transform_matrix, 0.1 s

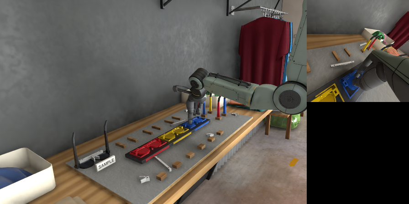R 589 79 54, 9 10 -99, 75 -66 1, 0, tips 20 45 149, 22 68 150, 8 52 90, -13 48 80. Base. Camera -265 715 436, 86 -44 -26, -47 -88 -5
matrix: 0.652 0.753 0.092 0.589 0.747 -0.658 0.096 0.079 0.133 0.007 -0.991 0.054; gripper: 0.000; thumb: 0.020 0.045 0.149; index: 0.022 0.068 0.150; middle: 0.008 0.052 0.090; ring: -0.013 0.048 0.080
base: 0.000 0.000 0.000

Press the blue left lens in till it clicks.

matrix: 0.652 0.753 0.090 0.588 0.747 -0.658 0.094 0.080 0.130 0.006 -0.991 0.049; thumb: 0.020 0.046 0.148
